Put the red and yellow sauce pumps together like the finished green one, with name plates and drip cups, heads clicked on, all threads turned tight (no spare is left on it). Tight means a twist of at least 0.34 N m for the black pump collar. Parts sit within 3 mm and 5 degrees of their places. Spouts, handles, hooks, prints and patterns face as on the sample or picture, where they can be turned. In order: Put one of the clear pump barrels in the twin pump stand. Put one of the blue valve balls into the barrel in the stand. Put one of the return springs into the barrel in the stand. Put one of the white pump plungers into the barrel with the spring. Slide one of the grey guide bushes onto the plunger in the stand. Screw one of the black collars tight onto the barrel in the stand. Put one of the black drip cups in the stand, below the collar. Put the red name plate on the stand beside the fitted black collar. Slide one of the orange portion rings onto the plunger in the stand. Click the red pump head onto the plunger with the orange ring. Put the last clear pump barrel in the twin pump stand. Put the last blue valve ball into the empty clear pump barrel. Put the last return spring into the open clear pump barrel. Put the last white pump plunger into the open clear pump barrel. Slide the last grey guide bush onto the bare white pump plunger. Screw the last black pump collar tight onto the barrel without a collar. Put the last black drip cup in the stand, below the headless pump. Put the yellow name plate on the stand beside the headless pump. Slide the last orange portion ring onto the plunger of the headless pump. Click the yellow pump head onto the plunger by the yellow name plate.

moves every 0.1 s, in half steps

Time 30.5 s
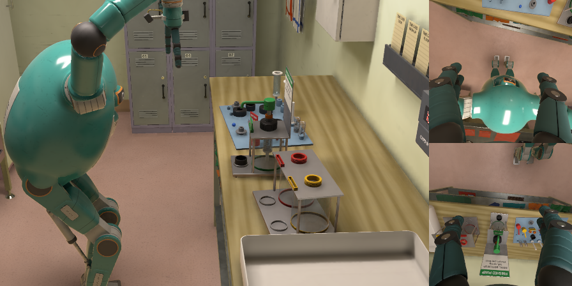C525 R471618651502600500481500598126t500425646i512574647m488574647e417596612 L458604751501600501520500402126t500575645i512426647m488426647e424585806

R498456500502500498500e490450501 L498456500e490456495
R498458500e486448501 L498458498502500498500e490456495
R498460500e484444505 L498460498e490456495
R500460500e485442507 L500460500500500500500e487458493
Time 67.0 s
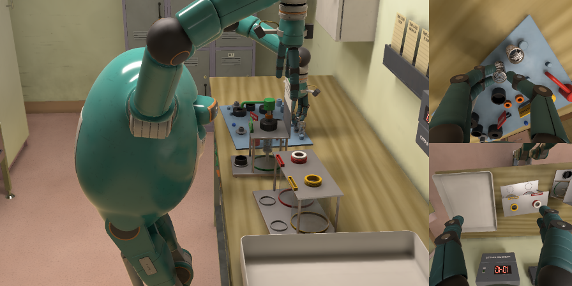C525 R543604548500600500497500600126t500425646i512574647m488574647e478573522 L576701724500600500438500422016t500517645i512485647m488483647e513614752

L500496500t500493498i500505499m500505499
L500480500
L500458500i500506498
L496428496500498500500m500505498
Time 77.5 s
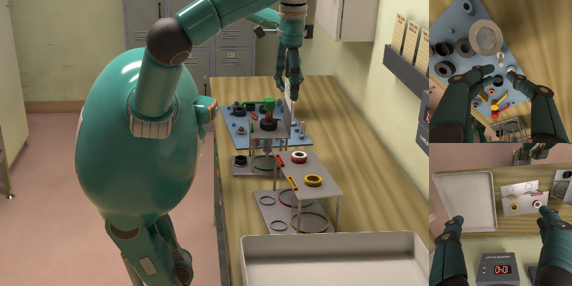C525 R543604548500600500497500600126t500425646i512574647m488574647e478573522 L570682755500600501588501452020t500519645i512482647m488482647e499602757

L502530504
L500542502
L502542500t500496500i500505500m500504500
L500534500t500495500i500506500m500505500
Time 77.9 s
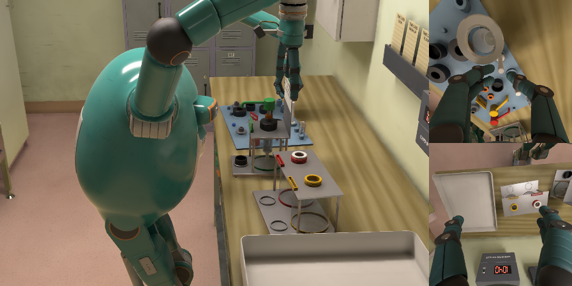C525 R543604548500600500497500600126t500425646i512574647m488574647e478573522 L570689755500600500588500452020t500519645i512482647m488482647e501605758

L500522500m500505500
L500512500t500495500i500506500m500505500
Lt500495500i500506500m500505500
Lt500495500i500506500m500505500
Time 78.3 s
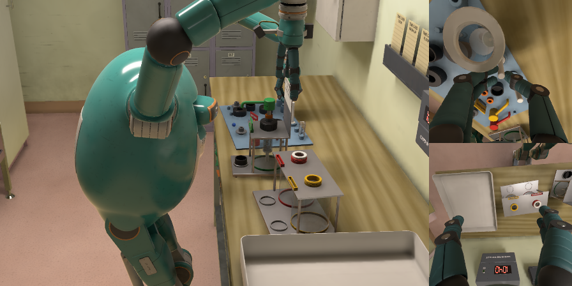C525 R543604548500600500497500600126t500425646i512574647m488574647e478573522 L570693755500600500588500452007t500513645i512489647m488488647e501606757

Lt500501500i500501499m500505500
Lt500501500i500501499m500505500
Lt500499500i500503499m500503500
Lt500494498i500505499m500501499
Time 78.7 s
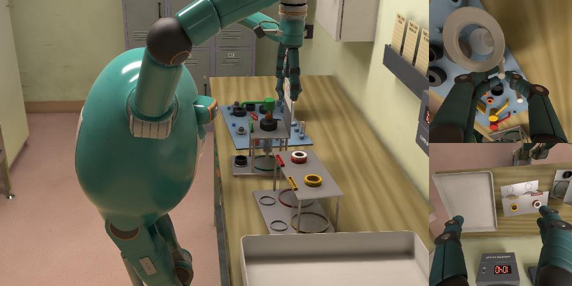C525 R543604548500600500497500600126t500425646i512574647m488574647e478573522 L570693755500600500588500452005t500513646i512490647m488493647e501606757

Lt500491497i500508498m500503498
L500496500
L500480500i500508497
L500458498500502500500
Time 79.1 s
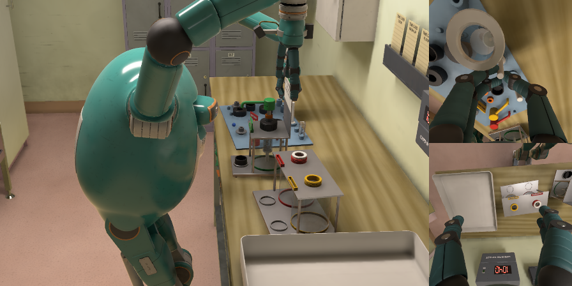C525 R543604548500600500497500600126t500425646i512574647m488574647e478573522 L570692755500600500588500452000t500510645i512490648m488496645e501605758

L497428490500506500500
L492406481500508500500e476466500
L485394461500510500500e472460500
L477394442500512500500e474464496
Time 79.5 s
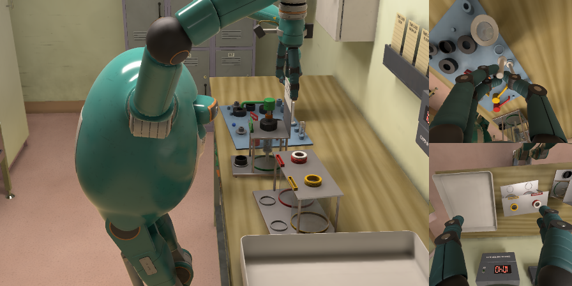C525 R543604548500600500497500600126t500425646i512574647m488574647e478573522 L569672750501600500585499447000t500510645i512490648m488496645e496598758

L472404424500514502500e478468496
L471410414500514502500e483468491
L468418406500514500500e491470489
L464428401500514502500e497470484
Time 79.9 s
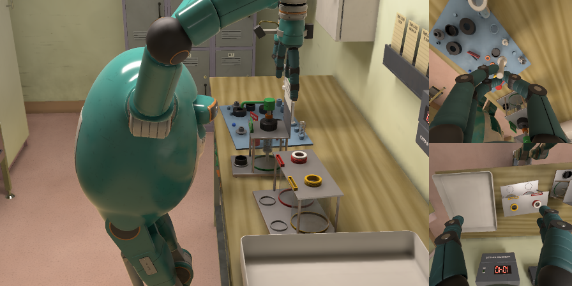C525 R543605548500600500497500600126t500425646i512574647m488574647e478573522 L563653732501600500579499439000t500510645i512490648m488496645e492592756

L463430397500514502500e500466480
L463438395498512502500i500509496e506462473
L463440393498512500500e510464471
L463446391500514500500e515462465
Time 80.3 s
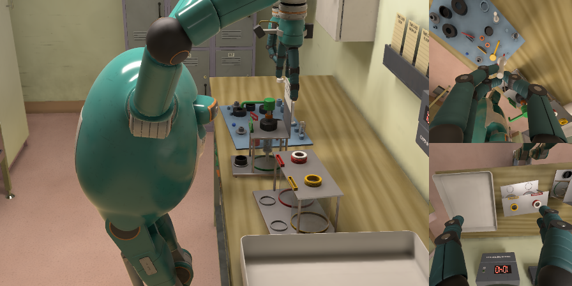C525 R543604548500600500497500600126t500425646i512574647m488574647e478573522 L555639709501600500573499431000t500510645i512490648m488496645e492584751

L463450389500514502500e519460458
L462454385498514502500e522458450
L462466383498514502500e525460444
L466474380498512500500e525458436
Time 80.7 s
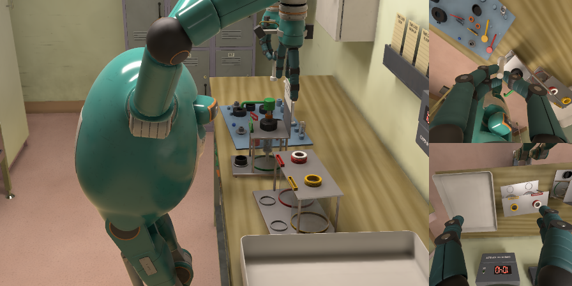C525 R543604548500600500497500600126t500425646i512574647m488574647e478573522 L547629685500600500565500424000t500510645i512490648m488496645e497575740

L472482376500512500500
L479490373500514500500
L487498373498514500500
L496506374498514500500e540480402
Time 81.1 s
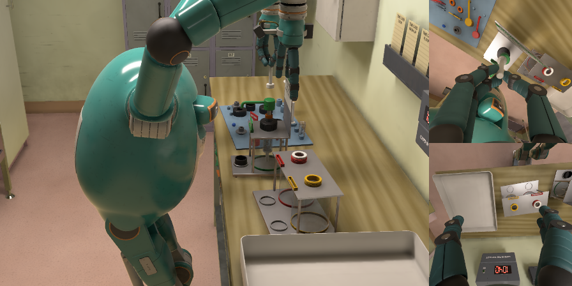C525 R543604548500600500497500600126t500425646i512574647m488574647e478573522 L542626661501600501558500418000t500510645i512490648m488496645e505568722

L506514375498514500500e539488394
L514524376498512500500e541500390
L526538381498512500500
L535542385498514500500
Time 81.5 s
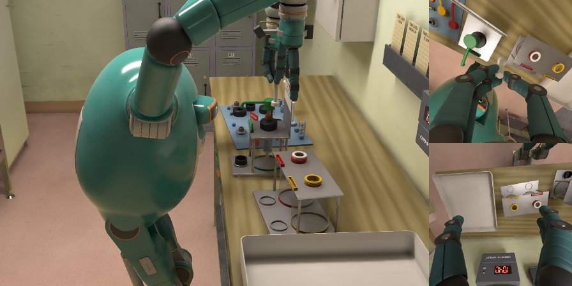C525 R543604548500600500497500600126t500425646i512574647m488574647e478573522 L545631630500600500549500413000t500510645i512490648m488496645e515567698

L541554392498514500500
L544560398498512498500
L543558414500512498500
L538552431500510498500
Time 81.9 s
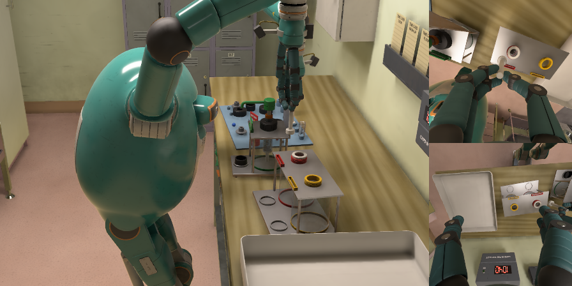C525 R543604548500600500497500600126t500425646i512574647m488574647e478573522 L554644608500600500540500408000t500510645i512490648m488496645e523578676

L528540454498506498500
L518526472498504500500
L511514487
L505506494500502498500
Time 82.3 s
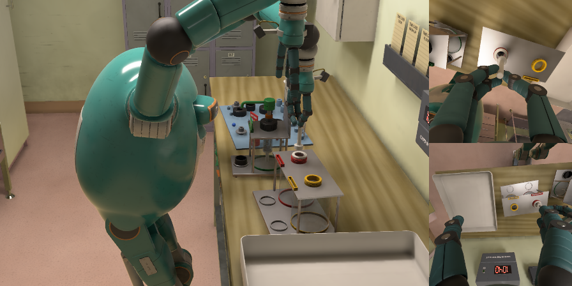C525 R543604548500600500497500600126t500425646i512574647m488574647e478573522 L559650601500600500536500407000t500510645i512490648m488496645e526585668

hold
hold
L500500502
hold
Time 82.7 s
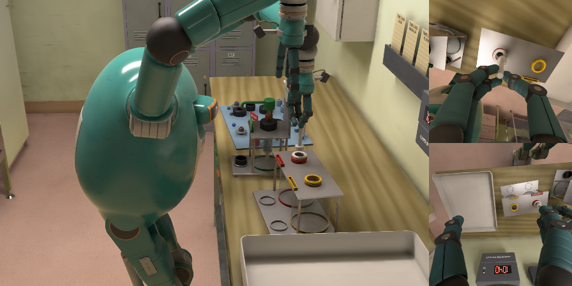C525 R543604548500600500497500600126t500425646i512574647m488574647e478573522 L559650601500600500536500407000t500510645i512490648m488496645e526585667

hold
hold
L500502500508500497500
L500506500516500495500e485498467
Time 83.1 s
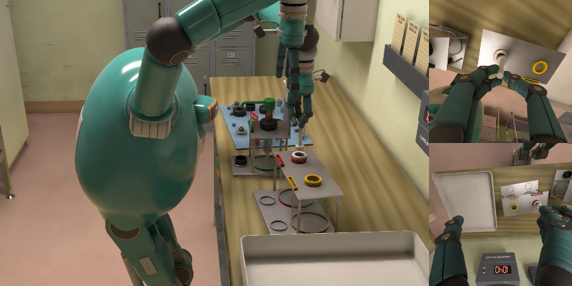C525 R543604548500600500497500600126t500425646i512574647m488574647e478573522 L559651601502600504536503407000t500510645i512490648m488496645e525585666

L500510498512500497500
L500512498
L500512502502500500500
L500506502
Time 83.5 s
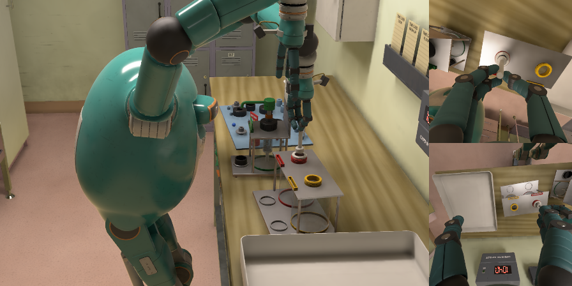C525 R543604548500600500497500600126t500425646i512574647m488574647e478573522 L559653601503600508536506407000t500510645i512490648m488496645e524586663

hold
hold
hold
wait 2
L500506498
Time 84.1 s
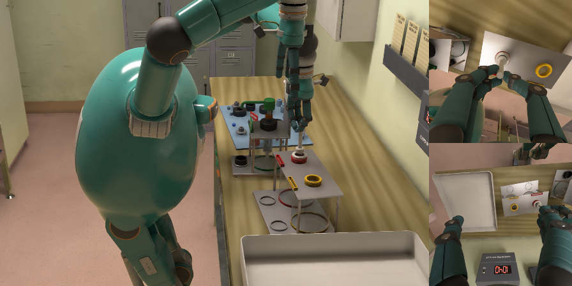C525 R543604548500600500497500600126t500425646i512574647m488574647e478573522 L559653601503600508536506407000t500510645i512490648m488496645e524586663

L500512496
L500516498
L500514500t500495498i500510496
L500508500
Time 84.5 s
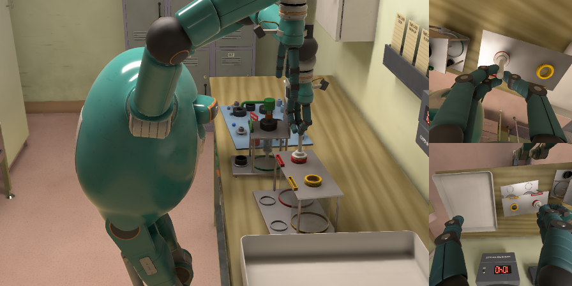C525 R543604548500600500497500600126t500425646i512574647m488574647e478573522 L559656600503600508536506407000t500510645i512490648m488496645e525587662

hold
hold
L500514500
L500526500
L500532500
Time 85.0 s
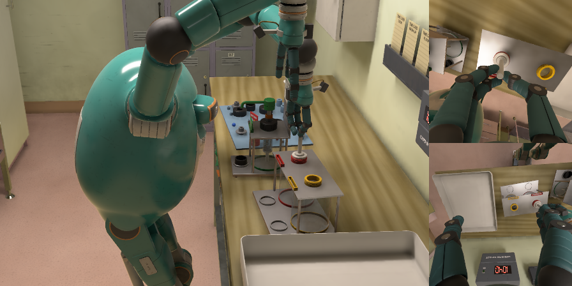C525 R543604548500600500497500600126t500425646i512574647m488574647e478573522 L559657600503600508536506407000t500510645i512490647m488496645e525588662

L500532502
L500530502
L500524500
hold
